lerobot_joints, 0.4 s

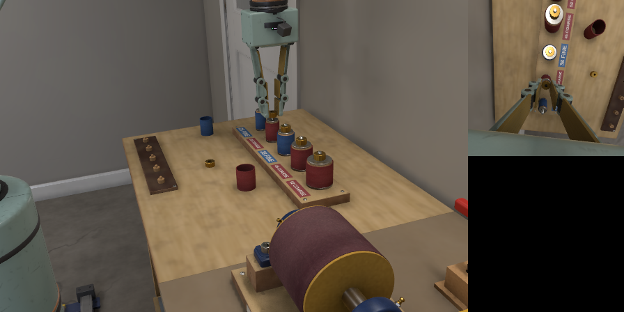R joints 80 33 105 0 42 -79, 154 -725 915, 0 0 -100, 2 100 0, 24. Torso joints 20. Base. Camera -930 -315 1300, 88 -24 -41, -29 -95 -6
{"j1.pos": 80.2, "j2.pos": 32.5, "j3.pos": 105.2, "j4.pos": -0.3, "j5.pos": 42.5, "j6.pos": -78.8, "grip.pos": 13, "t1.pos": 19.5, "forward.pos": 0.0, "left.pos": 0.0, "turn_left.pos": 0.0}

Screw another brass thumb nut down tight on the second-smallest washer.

{"j1.pos": 80.1, "j2.pos": 32.7, "j3.pos": 105.4, "j4.pos": -0.3, "j5.pos": 42.1, "j6.pos": -78.7, "grip.pos": 8, "t1.pos": 19.5, "forward.pos": -0.1, "left.pos": 0.0, "turn_left.pos": 0.0}
